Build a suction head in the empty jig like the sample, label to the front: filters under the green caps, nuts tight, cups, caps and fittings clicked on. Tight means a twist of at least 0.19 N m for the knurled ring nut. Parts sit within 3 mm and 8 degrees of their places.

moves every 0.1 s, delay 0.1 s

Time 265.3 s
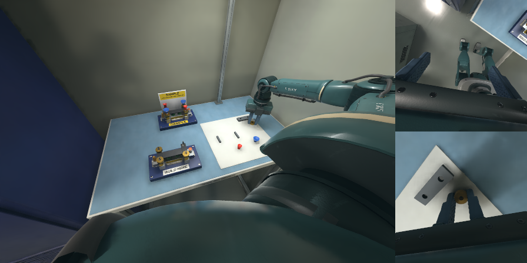C545 R573619382501600498597499476022e604541319 L418538257500600499582500557110e385498191 E466546

hold
R500493500
R498486499
R492477495500499500500
R484472491500497500500
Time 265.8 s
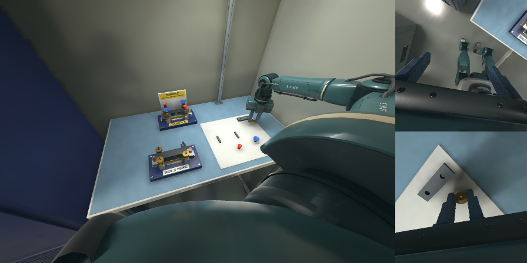C545 R573615382501600498597499476022e605540318 L418538257500600499582500557110e385498191 E466546

R474476485500493500500
R465483480500488500500
R458489477500483500500
R455492476499479500500
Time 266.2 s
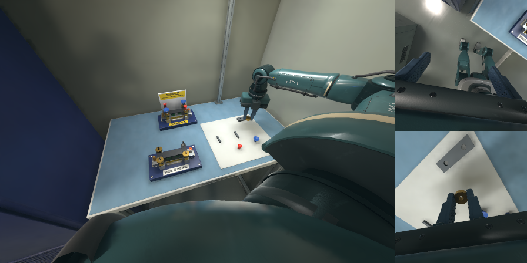C545 R560605375501600499600498490022e606539317 L418538257500600499582500557110e385498192 E466546

R454493475499475500500
R454493475500473500500
R454493474500473500500e487503516
R454492475499473500500
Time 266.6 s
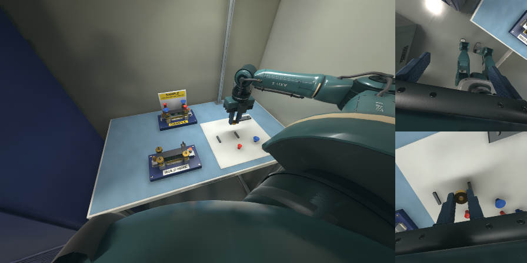C545 R540602364502600499596498528022e602541321 L418538257500600499582500557110e385498192 E466546

R454492475499472500500
R454494474500473500500
R454493474500473501500
R454493475499473500500
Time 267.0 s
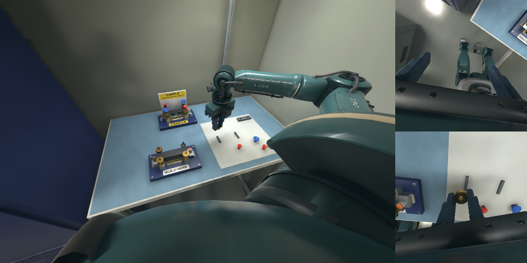C545 R520599353502600500576498565022e593543330 L418538257500600499582500557110e385498191 E466546

R454493475499473500500
R455493475500473500500e461502520
R458492476500474501500
R462493478500476500500
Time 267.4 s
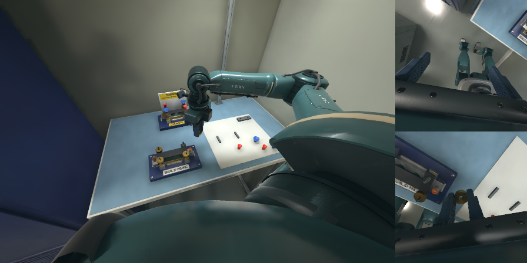C545 R500595342503600500542499591022e576546339 L418538257500600499582500557110e385498191 E466546

R469496483500480500500
R476499487500484501500
R486503492500489501500
R494506497500494500500
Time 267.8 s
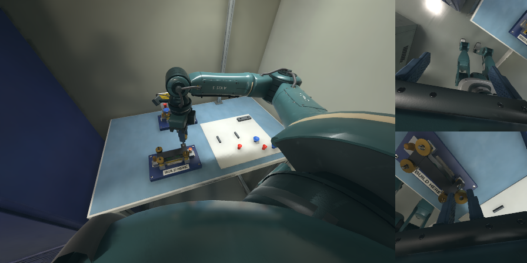C545 R488594335502600501515499599022e562547344 L418538257500600499582500557110e385498191 E466546

R499505499
R500502500500499500500
hold
hold
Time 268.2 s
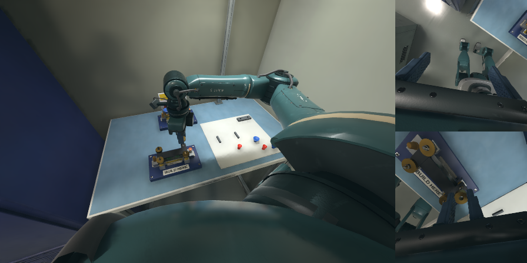C545 R487596334502600501511499599022e560547344 L418538257500600499582500557110e385498191 E466546

R500501500
R501503500
R501505500
R500505500
R500505500
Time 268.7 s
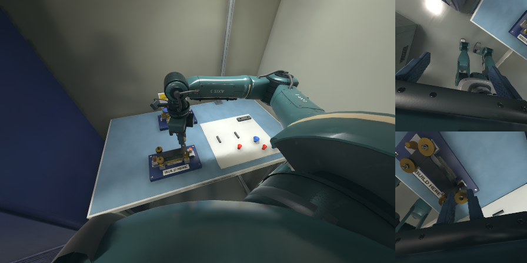C545 R487597334502600500511499599022e561548344 L418538257500600499582500557110e385498191 E466546

R500505500
R500505500
R500504500
R500504500
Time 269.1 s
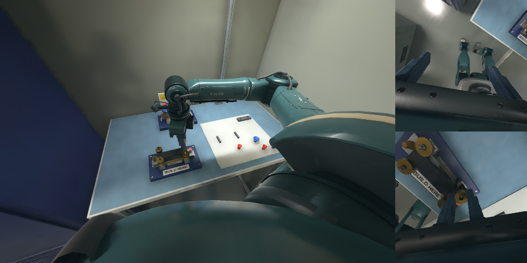C545 R487599334502600501511499599022e561549344 L418538257500600499582500557110e385498191 E466546

R500505500
R500505500
R500505500
R500505500
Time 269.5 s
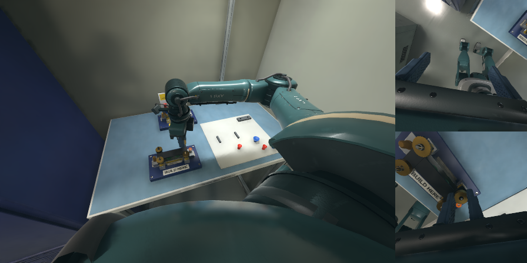C545 R487601334502600500511499599022e561550344 L418538257500600499582500557110e385498191 E466546

R500505500
R500504500
hold
hold
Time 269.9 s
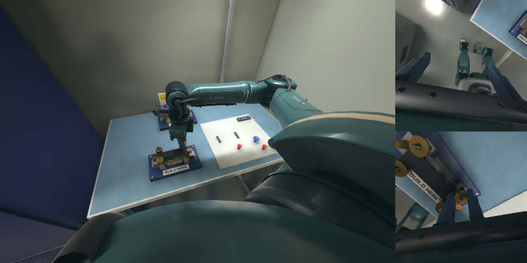C545 R487603334502600501511499599022e561550344 L418538257500600499582500557110e385498192 E466546

hold
R500500500
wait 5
R500500500500525500500
R500500500500549500500
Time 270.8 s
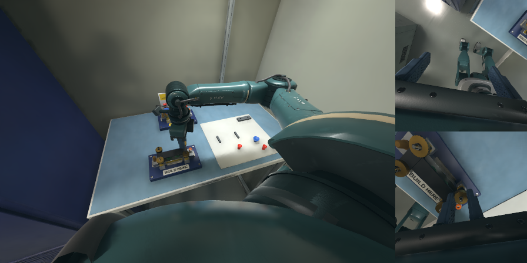C545 R487603334502600500516499599022e561550343 L418538257500600499582500557110e385498191 E466546

R500500500500557501500
R500500500500558501500
R500500500500558500500
R500500499500558500500
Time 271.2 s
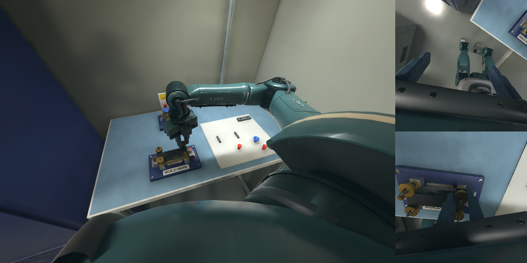C545 R487603334502600500585498552022e561552343 L418538257500600499582500557110e385498191 E466546

R500500499500558501500
R500500499500557500500
R500500499500558500500
R499500499500558501500
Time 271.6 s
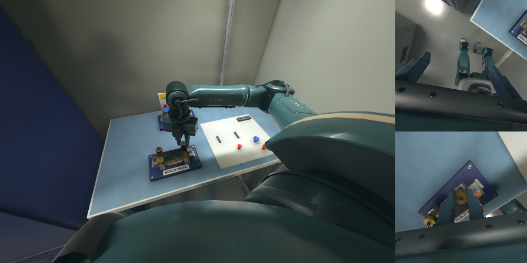C545 R487603334502600500594498467022e561554343 L418538257500600499582500557110e385498191 E466546

R499500499500558500500
R499500499500558500500e500502500
R499500499501558501500
R499500500501558501500
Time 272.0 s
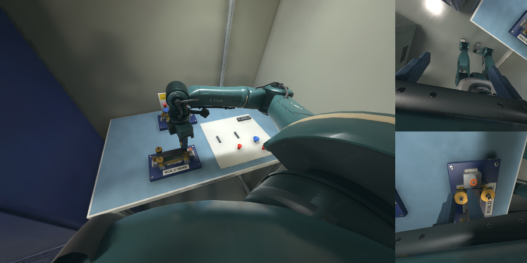C545 R487603334502600500534499406022e561556342 L418538257500600499582500557110e385498191 E466546

R499500500500558500500
R499500500500558500500
R499500500501558500500
R499500500501557500500
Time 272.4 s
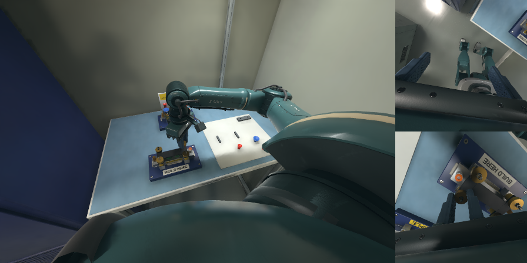C545 R487603334502600500449501414022e560558342 L418538257500600499582500557110e385498191 E466546

R499500500501558500500
R499500500501558500500
R499500501501557500500
R500500501501557500500
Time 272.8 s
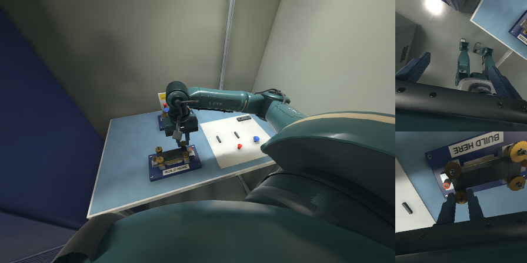C545 R487603334502600500401502484022e560561341 L418538257500600499582500557110e385498191 E466546

R500500500500558500500e500499500
R500500500501559500500e501493502
R500500500501558500500
R500500500500554500500
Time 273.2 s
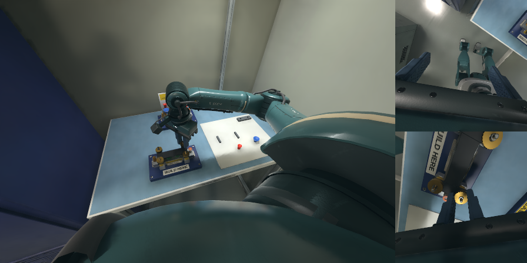C545 R487603334502600501425501567022e560561341 L418538257500600499582500557110e385498191 E466546

R500500501500533500500
hold
R500500500500502500500
hold
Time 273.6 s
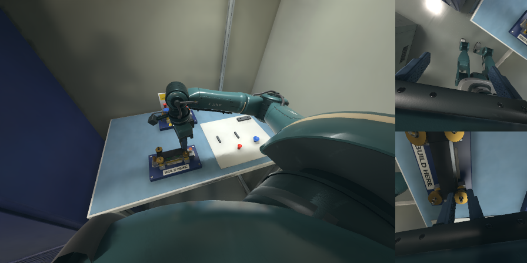C545 R487603334502600500458501591022e560562341 L418538257500600499582500557110e385498192 E466546

hold
R501500500500475500511
R501500500500450500500
R500500500500442500500
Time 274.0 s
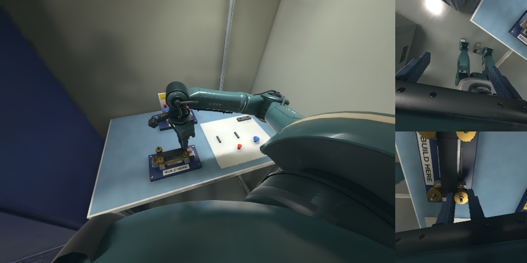C545 R487603334502600500436501577029e560562341 L418538257500600499582500557110e385498191 E466546

R500500500500441500500
R500500500500442500500
R500500500500442500500
R500500500500441500500e501491502
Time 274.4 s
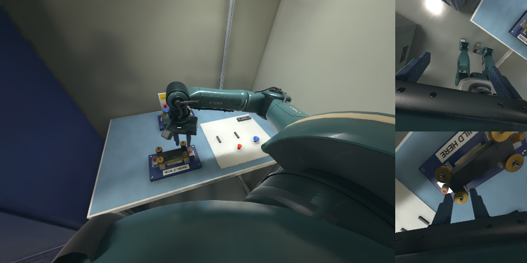C545 R487603334502600501400502499033e560560341 L418538257500600499582500557110e385498191 E466546

R500500500500441500500
R500500500500441500500
R500500500500442499500
R500500500500441500500
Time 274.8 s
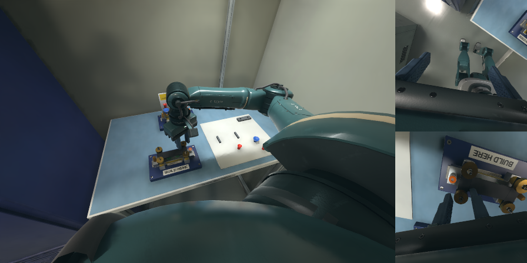C545 R487603334502600500439502421033e561557342 L418538257500600499582500557110e385498191 E466546

R500500500500441500500
R500500500500441500500
R499500500500441500500
R500500500500441500500
